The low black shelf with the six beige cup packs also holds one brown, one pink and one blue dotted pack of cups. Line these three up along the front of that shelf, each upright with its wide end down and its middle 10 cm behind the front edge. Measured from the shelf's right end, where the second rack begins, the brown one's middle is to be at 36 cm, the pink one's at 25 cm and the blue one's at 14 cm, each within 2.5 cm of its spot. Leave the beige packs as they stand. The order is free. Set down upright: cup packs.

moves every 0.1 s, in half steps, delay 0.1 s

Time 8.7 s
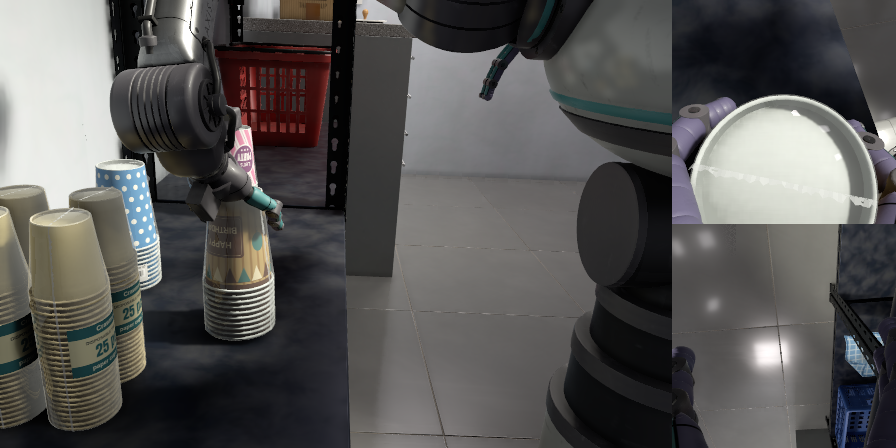C520 R556515413500600500400500500083t500450596i508549597m492549597e600447391 L479545380521571567595500470055t500535596i508470597m492468597e476471385

L497428495t500510499i500488499m500490500e539462520
L491414494502496500500t500503500i500497500e545456519
L483436493502484500500t500497501i500502501
L471470492500472500500
L465492491500466498500
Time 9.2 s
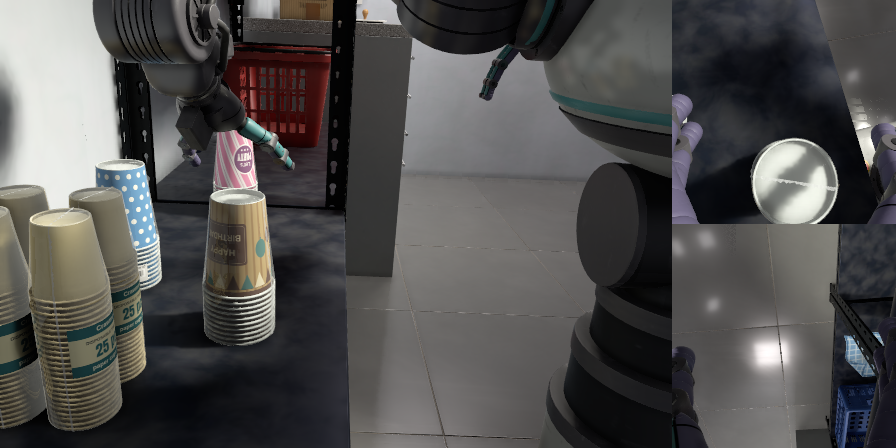C520 R556515413500600500400500500083t500450596i508549597m492549597e601447391 L477529379517571569597501475082t500548595i508453596m492455597e484462389

L465500491500464500500
L467502493500464500500
L466502495500464500500
L467502500500464500500
L469502504500464500500
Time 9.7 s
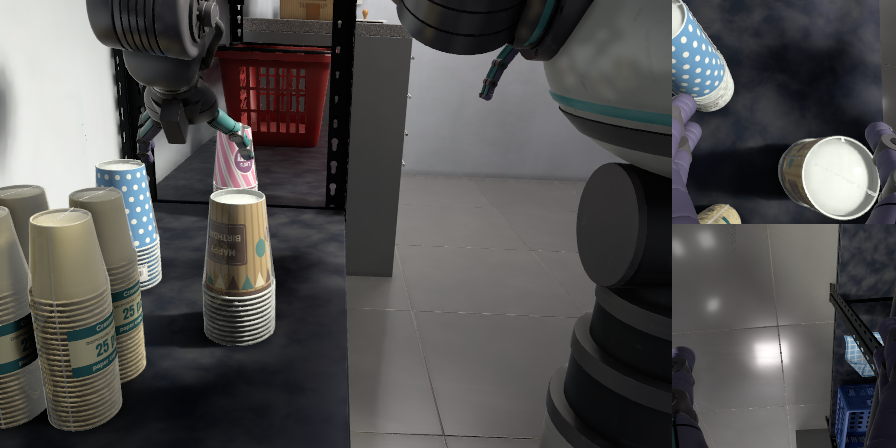C520 R556515413500600500400500500083t500450596i508549597m492549597e601447391 L467528377495571571600500508080t500546596i508454597m492454597e483461386

L470502508500466500500e510498510
L471502511500466500500
L473502515500464500500
L474502517500464500500
L476502520500464500500
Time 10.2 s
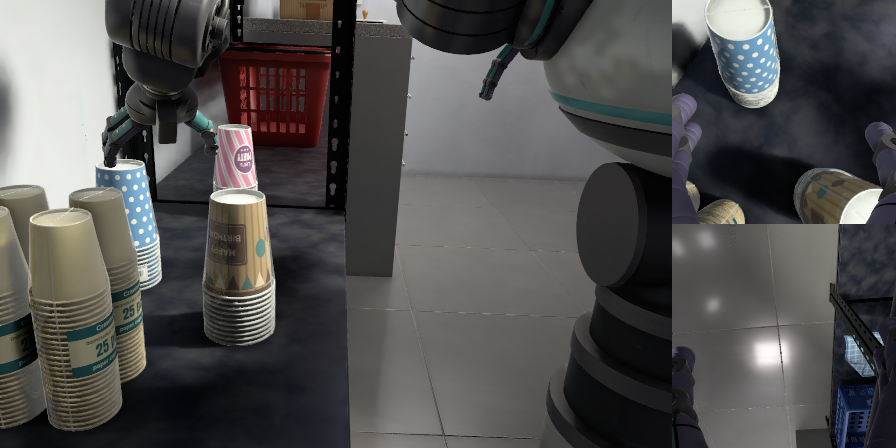C520 R556515413500600500400500500083t500450596i508549597m492549597e600447391 L459529380472571565592500540080t500546596i508454597m492454597e486459388

L477502524500464500500
L478502526500464502500
L478502528500466502500
L480502527500468500500
L483500525500470500500
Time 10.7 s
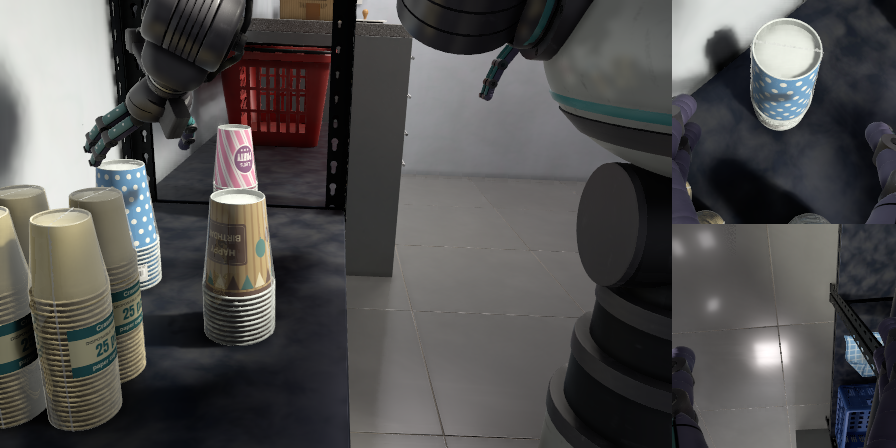C520 R556515413500600500400500500083t500450596i508549597m492549597e600447391 L452530386452571552574500567080t500546596i508454597m492454597e494457393

L486500522500476500500
L487500516500482500500
L492500509500490500500
L497500504500496500500
hold
